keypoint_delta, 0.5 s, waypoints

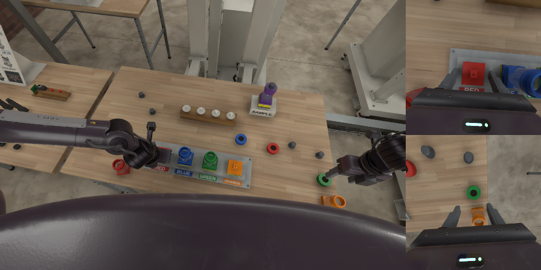R 453 592 158, 0 100 0, 98 0 -21, 62. L -160 653 266, 7 93 37, 98 0 -19, 72. Base. Head 2 62. Camera 694, 0 88 47, 100 0 0

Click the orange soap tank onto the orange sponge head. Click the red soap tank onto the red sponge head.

R500500500 L478457485491507487488507472 B500500500
